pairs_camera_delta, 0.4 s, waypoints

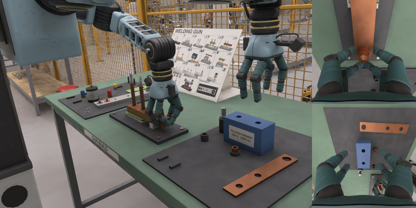R 256 -34 679, 9 94 33, -81 26 -53, 71, tips 18 -44 131, 19 44 131, -19 44 131, -19 -44 131. L 31 53 867, 9 94 33, 82 -26 52, 30, tips 19 22 130, 19 -23 131, -19 -6 125, -19 5 125. Base. Camera 381, -9 -94 -33

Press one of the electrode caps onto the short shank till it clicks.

R: position x=+0 y=+0 z=+0 grip=+1 thumb thumb_x=+0 thumb_y=+0 thumb_z=+0 index index_x=+0 index_y=+0 index_z=+0 middle middle_x=+0 middle_y=+1 middle_z=+0 ring ring_x=+0 ring_y=-1 ring_z=+0 | L: position x=+0 y=+1 z=-3 rotation rx=+0.1 ry=+0.0 rz=+0.0 grip=-14 thumb thumb_x=+0 thumb_y=-13 thumb_z=-3 index index_x=+0 index_y=+20 index_z=-6 middle middle_x=+0 middle_y=+1 middle_z=+0 ring ring_x=+0 ring_y=+0 ring_z=+0 | base forward=+0 left=+0 turn_left=+0.0
